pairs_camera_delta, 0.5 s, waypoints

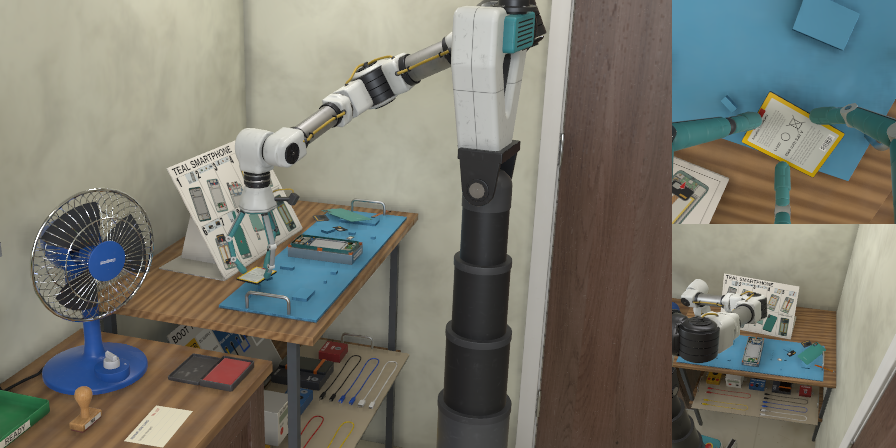R -178 105 2025, -1 95 32, -47 28 -84, 53, tips 0 -30 198, 31 16 199, -30 16 199. Base. Camera 809, 1 -95 -32

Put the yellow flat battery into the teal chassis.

position x=+80 y=-48 z=+115 rotation rx=+0.2 ry=-49.3 rz=-17.1 grip=-15 thumb thumb_x=+0 thumb_y=+4 thumb_z=-1 index index_x=-10 index_y=-4 index_z=-2 middle middle_x=+10 middle_y=-4 middle_z=-2 | base forward=+0 left=+0 turn_left=+0.0
